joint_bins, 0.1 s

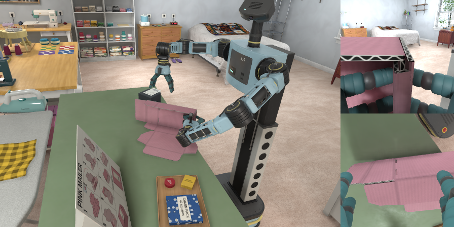R joints 81 44 -73 99 86 -96 -84, 497 -165 1100, 5 8 -100, -74 67 2, 106, tips 19 -64 132, 19 58 134, -19 67 131, -19 -66 131. L joints 65 24 -114 64 -3 81 139, 343 -5 964, -61 -79 -1, -79 61 0, 3, tips 19 11 107, 19 -8 105, -19 -8 106, -19 10 107. Torso joints 798. Base. Camera 874 1073 1655, -29 -82 -49, -95 31 4

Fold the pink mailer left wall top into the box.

125 131 130 128 132 128 151 255 128 127 127 128 129 128 128 128 128 128 128 128 138 124 124 127 120 130 132 0 128 128 128 128 128 128 128 128 128 128 128 128 128 128 128 128
